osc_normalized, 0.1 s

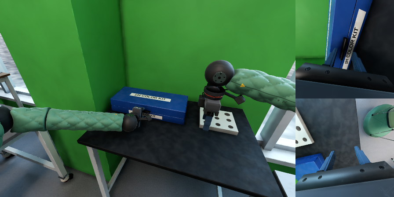R 614 -199 1021, 0 0 -100, -97 24 0, 60. L 871 95 865, 91 -23 -36, -35 9 -93, 45. Base. Camera 154 6 1387, 86 7 -50, 8 -100 0

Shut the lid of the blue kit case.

[0.000, 0.000, 0.000, 0.000, 0.000, 0.000, -0.10, -0.092, 0.029, 0.033, 0.000, 0.000, 0.000, 0.18, 0.000, 0.000, 0.000]
